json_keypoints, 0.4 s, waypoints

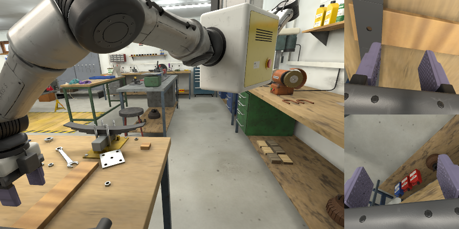R 275 -415 336, 0 0 -100, 0 -100 0, 94. L 148 737 101, 0 -1 -100, 63 -78 1, 56. Base. Camera -347 710 383, 70 -65 -30, -69 -72 -4
{"right": {"points": [274.7, -415.3, 456.3, 274.8, -358.3, 336.3, 274.7, -472.3, 336.3]}, "left": {"points": [147.3, 737.7, 221.2, 171.6, 707.5, 101.5, 123.8, 766.4, 101.0]}, "base": [0.0, 0.0, 0.000]}

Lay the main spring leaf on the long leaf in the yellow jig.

{"left": {"points": [111.1, 782.2, 200.0, 135.4, 752.4, 80.1, 87.5, 811.4, 79.8]}}
